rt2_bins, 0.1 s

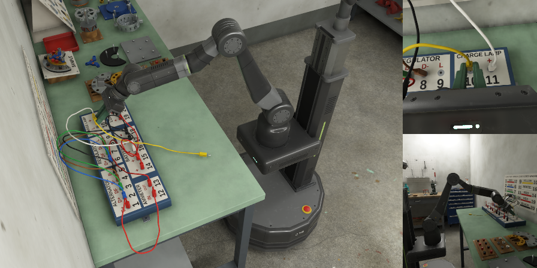R 754 -170 78, 72 -1 -69, -1 -100 0, 11. Base. Camera 826 958 1146, -27 -62 -74, -91 42 -1

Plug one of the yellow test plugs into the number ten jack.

0 128 128 127 128 128 128 254 128 128 128
